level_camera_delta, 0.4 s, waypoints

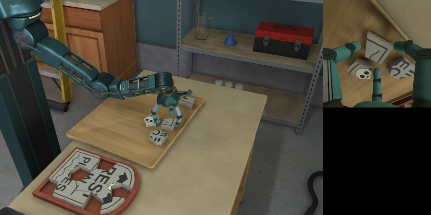R 16 849 1087, 0 100 0, -28 0 -96, 74, tips 0 -45 153, 39 23 153, -39 22 152. Base. Camera 899, -1 59 81, 100 2 0

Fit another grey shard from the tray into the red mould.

R500517500499499500501t500500500i500500500m500500500 B500500500
